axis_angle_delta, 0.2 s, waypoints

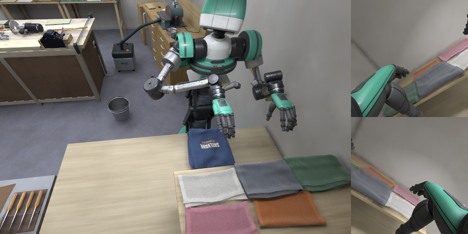R 541 -95 514, 48 4 -87, 87 -1 48, 96, tips 15 -12 123, 21 106 124, 4 106 126, -13 107 122, -27 101 104. L 539 143 517, 48 -5 -87, -87 1 -49, 96, tips 15 12 123, 21 -106 124, 4 -106 126, -12 -107 122, -28 -104 102. Base. Camera 950 -395 1126, -63 11 -77, 14 99 2

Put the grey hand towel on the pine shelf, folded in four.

done
